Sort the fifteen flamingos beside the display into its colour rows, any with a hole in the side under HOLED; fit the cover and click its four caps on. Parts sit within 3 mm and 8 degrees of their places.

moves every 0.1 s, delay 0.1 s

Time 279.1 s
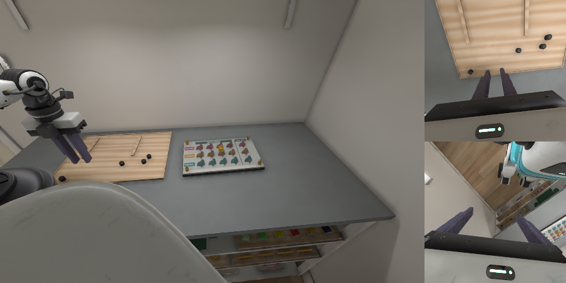C539 R581529236500600500427500568128e587481163 L385601352500600500599500512029e376534279 E543539

L456514491e499505491
L465520492
L475523495
L484522497
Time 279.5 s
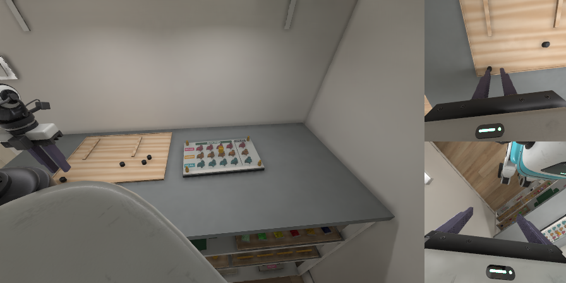C539 R581530236500600500427500568128e587482163 L368609348500600500599500512029e376537274 E543539

L491517499
L495510499
L498505499
hold
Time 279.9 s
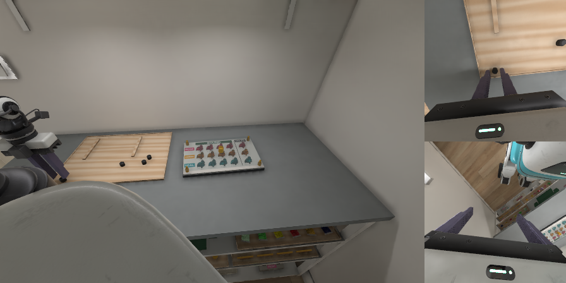C539 R581530236500600500427500568128e587482163 L364615348500600500599500511029e376539274 E543539

hold
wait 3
L499502500
L499505500500500499500
L500509501
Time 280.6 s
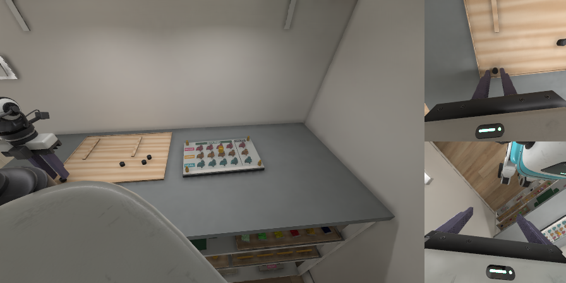C539 R581530236500600500427500568128e587482163 L364616347499600500599501512029e376539274 E543539

L500512501
L500509500
L500504499
L500501500
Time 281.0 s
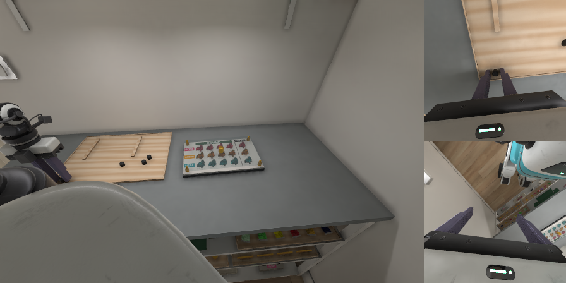C539 R581530236500600500427500568128e587482163 L364620348500600500599500511029e376540275 E543539

hold
L500500500500500500471
hold
hold
hold
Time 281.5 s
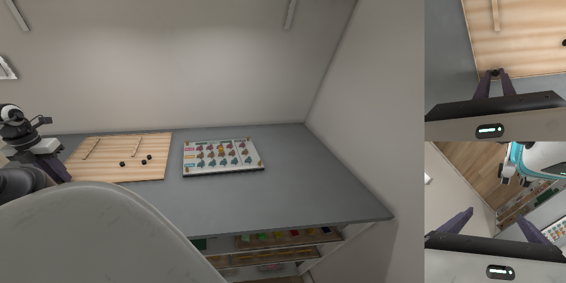C539 R581530236500600500427500568128e587482163 L364620348500600500599500511017e376540275 E543539

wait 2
L500497500e500503498
L500494500
L500488500
L501483500
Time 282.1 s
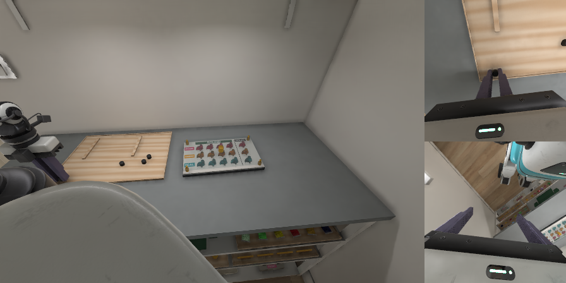C539 R581529236500600500427500568128e587482163 L364618348500600500599500511017e376540274 E543539

L506477500
L512473501
L522474502
L532478503e500496501
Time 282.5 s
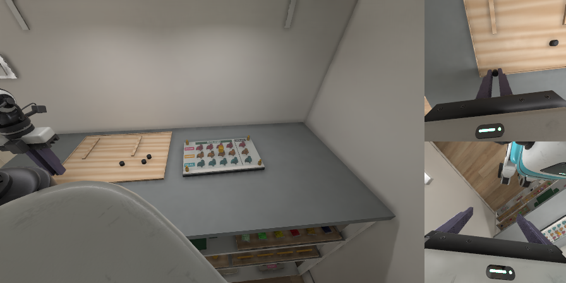C539 R581529236500600500427500568128e587482163 L366609348500600500599500511017e376536273 E543539

L544485503e500499502
L554490504e500499506
L560495505
L563499505
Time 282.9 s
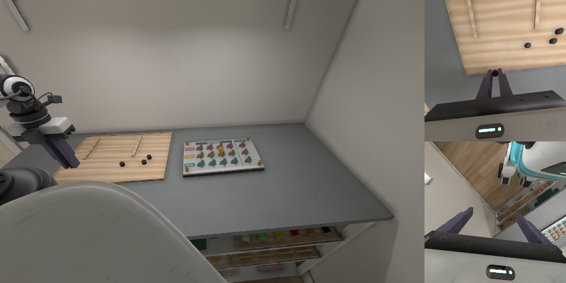C539 R581530236500600500427500568128e587482163 L385602349500600500599500512017e376535274 E543539

L564501505
L564500505e504503530
L564500505e507504536
L564500505e509503539
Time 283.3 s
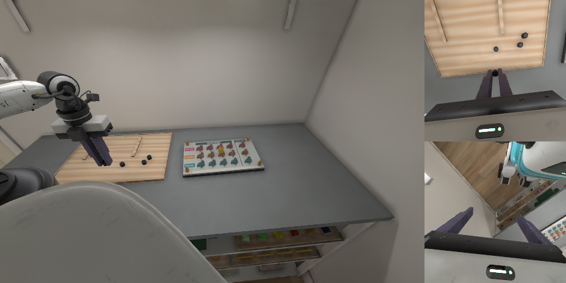C539 R581530236500600500427500568128e587482163 L412602351500600500599500511017e377534285 E543539

L564500504e514504545
L563500505
L563500505500499499500
L563501505
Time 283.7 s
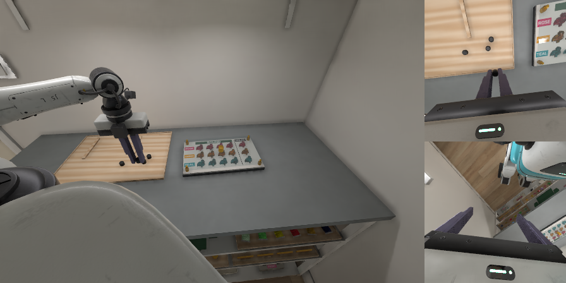C539 R581529236500600500427500568128e587481163 L440601353500600500599500511017e383535305 E543539

L558503504
L552505504
L542508504
L531510503
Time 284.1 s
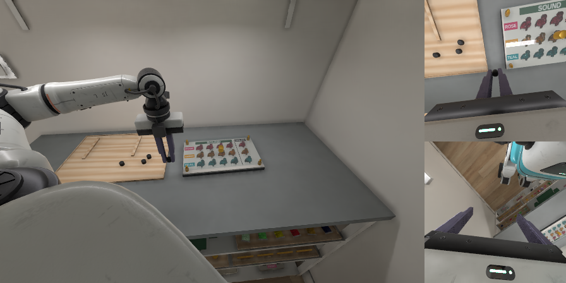C539 R581529236500600500427500568128e587481163 L466602355500600500599500512017e397538325 E543539

L521511501
L513510501
L507507501
L503503501
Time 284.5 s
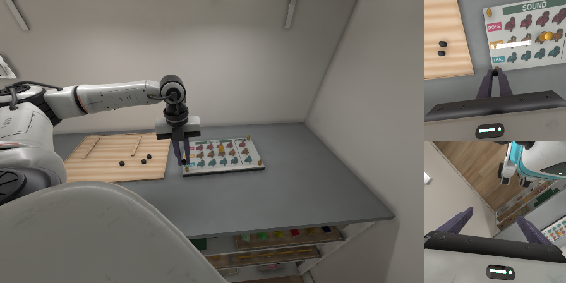C539 R581529236500600500427500568128e587481163 L476606356500600500599500512017e405540332 E543539

L501501500
hold
hold
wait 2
L500503500500500501500
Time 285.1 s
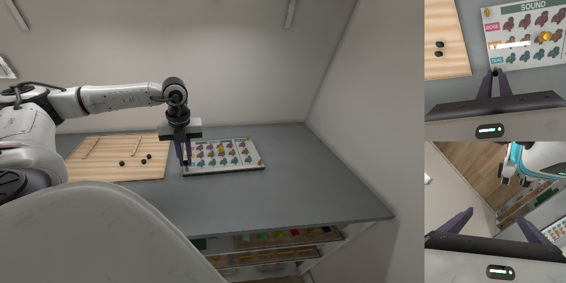C539 R581529236500600500427500568128e587482163 L477607356501600500599499512017e405541333 E543539

L501507499
L501508499
L500507500
L500506500
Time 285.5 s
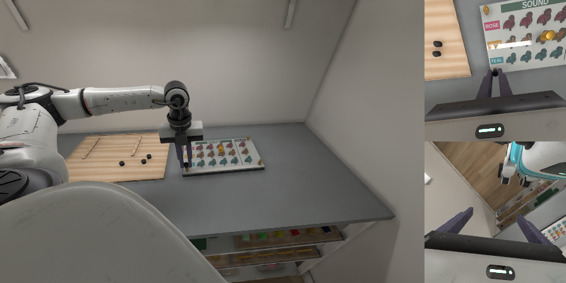C539 R581529236500600500427500568128e587481163 L477610356500600500599500512017e406541333 E543539

L500505500
L500503500
hold
hold
hold
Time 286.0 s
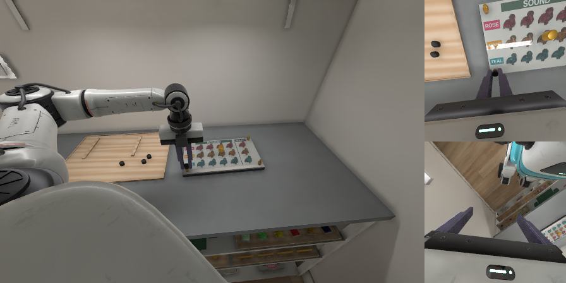C539 R581529236500600500427500568128e587481163 L477612356500600500599500512017e406541333 E543539

L500500500500500500510
L500500500500500500507
hold
hold
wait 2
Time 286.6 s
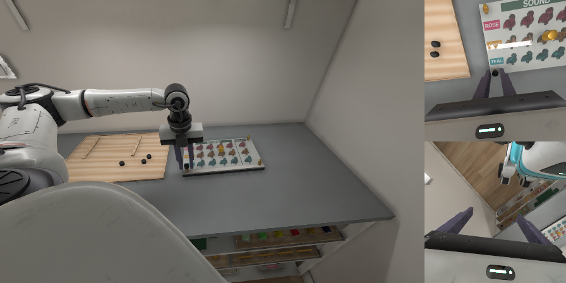C539 R581529236500600500427500568128e587481163 L477612356500600500599500512024e406541333 E543539

L500497500
L500490500
L500488500
L500491500
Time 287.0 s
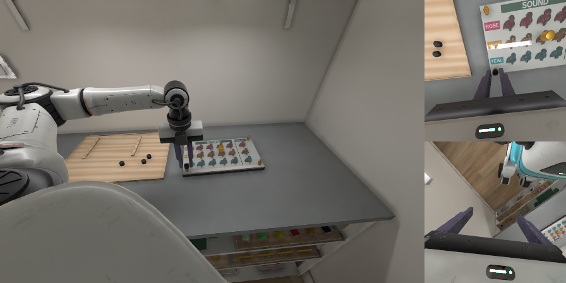C539 R581529236500600500427500568128e587481163 L477609356500600500599500512024e406541333 E543539

L500496499500500500476
hold
L500502500
L500505501
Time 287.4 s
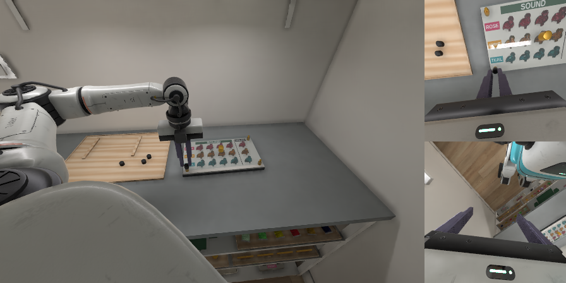C539 R581529236500600500427500568128e587481163 L477607356500600500599500512005e406541333 E543539

L500505500
hold
hold
L500505500
L500509500
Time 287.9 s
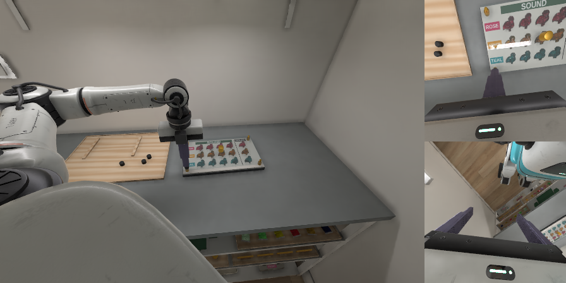C539 R581529236500600500427500568128e587481163 L477608356500600500599500512000e406541333 E543539

L500512500
L500514500
L500516499
L500516499
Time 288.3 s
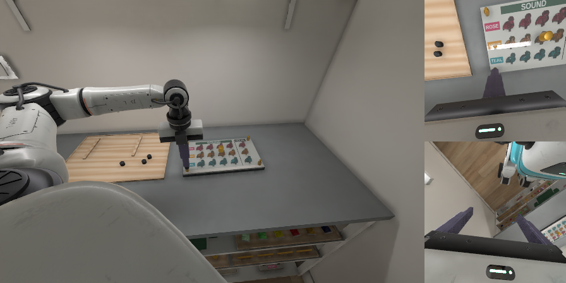C539 R581529236500600500427500568128e587482164 L477609357500600501599500512000e406541334 E543539

L500517499
hold
hold
L500510499
L500504499
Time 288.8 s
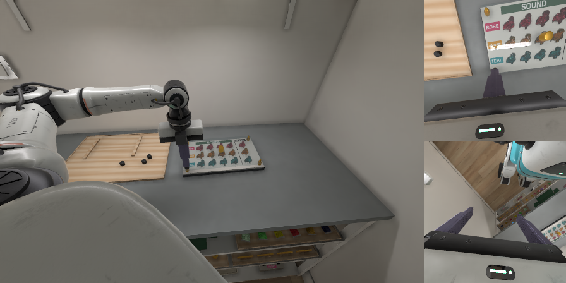C538 R581529236500600500427500568128e587482164 L477609357500600501599500512000e406541334 E543539

L500498499
L500491500
L496487501
L491487503500500500529
